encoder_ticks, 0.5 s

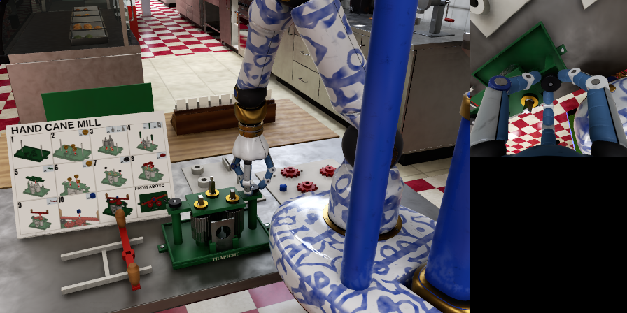R joints -68 24 -58 139 36 34 149, 345 80 138, 0 -2 -100, -97 -23 1, 31, tips 0 -22 145, 22 12 145, -20 11 146. Torso joints 581. Base. Camera -417 630 689, 75 -49 -44, -55 -83 -1
1271,2316,1393,3626,2453,2432,3744,31,0,-22,145,22,12,145,-20,11,146,581,0,0,2048

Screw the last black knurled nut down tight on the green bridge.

1399,2228,1550,3640,2285,2385,3201,30,0,-22,145,21,11,145,-20,10,145,581,0,0,2048
